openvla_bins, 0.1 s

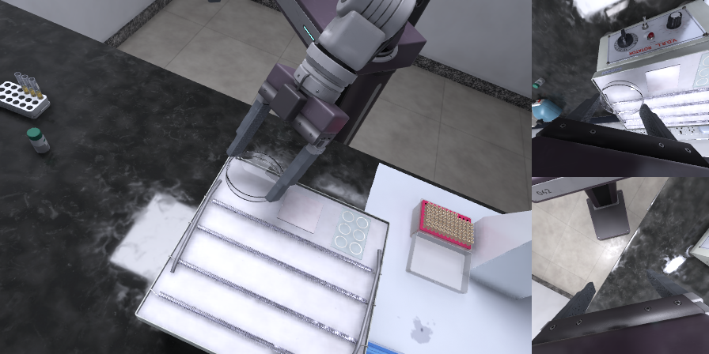R -122 -397 681, -18 54 82, 39 80 -45, 110. L -15 -10 504, -53 72 45, 62 69 -38, 85. Camera 1511, 18 -54 -82

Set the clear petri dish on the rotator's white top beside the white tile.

128 128 128 128 128 128 255 128 130 129 128 128 128 190
